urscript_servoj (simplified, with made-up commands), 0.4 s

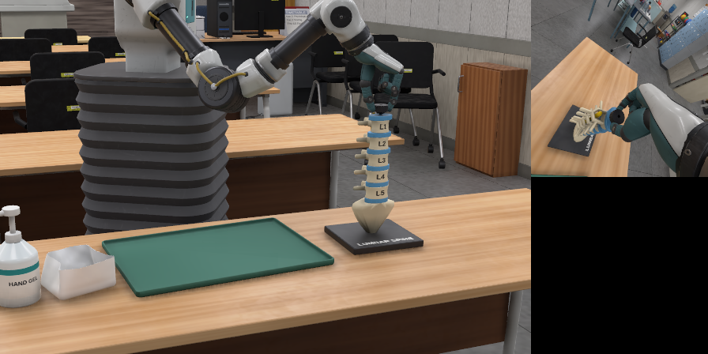R joints 39 20 94 33 -97 -15, 576 -306 309, 0 0 -100, 92 39 0, 13, tips 14 28 124, 15 67 125, 7 45 63, -10 43 56, -22 42 51. Torso joints 387. Base. Camera 598 -1902 575, -16 95 -26, 99 17 1
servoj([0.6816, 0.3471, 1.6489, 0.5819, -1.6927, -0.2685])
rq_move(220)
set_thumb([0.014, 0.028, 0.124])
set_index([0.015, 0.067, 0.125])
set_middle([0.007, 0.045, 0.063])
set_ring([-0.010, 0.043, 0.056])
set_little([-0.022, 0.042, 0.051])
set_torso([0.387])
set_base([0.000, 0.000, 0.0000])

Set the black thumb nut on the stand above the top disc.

servoj([0.6771, 0.0591, 1.6127, -0.2644, -1.6920, 0.4048])
rq_move(255)
set_thumb([0.016, 0.039, 0.121])
set_index([0.017, 0.055, 0.122])
set_middle([0.007, 0.045, 0.062])
set_ring([-0.011, 0.043, 0.055])
set_little([-0.021, 0.041, 0.052])
set_base([0.000, 0.000, -0.0001])
